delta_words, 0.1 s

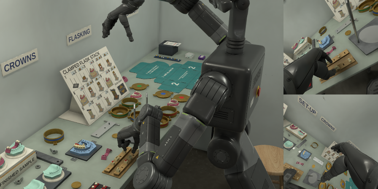R -93 434 1429, 0 100 0, -90 0 45, 96, tips 15 -12 123, 21 106 124, 4 106 125, -13 107 122, -28 104 102. L -52 881 1318, 0 100 0, 89 0 -45, 12, tips 15 -28 124, 15 -66 126, 7 -43 74, -10 -40 66, -21 -39 60. Base. Camera 944, 0 43 90, 100 0 0

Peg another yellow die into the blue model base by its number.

R right 0 L down 4 tipaway 0 close 1t500501500i500500500m500500500r500500500l500500500 B500500500
